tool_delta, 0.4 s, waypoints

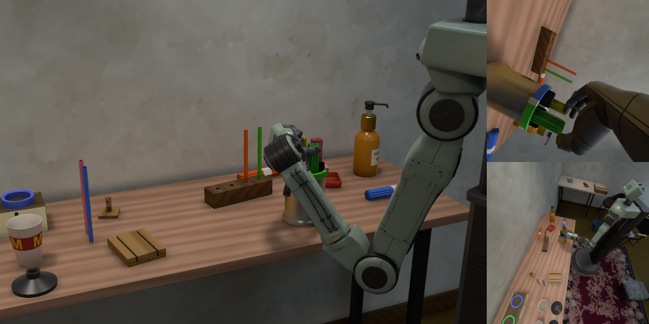R 166 579 1626, 71 22 66, -68 -3 74, 44, tips 19 25 148, 31 88 150, 8 88 150, -13 49 80. Camera 814, 0 36 93, 100 0 0

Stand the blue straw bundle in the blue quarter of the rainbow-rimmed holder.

R458508517507527509501t500500500i500500500m500500500r500500500
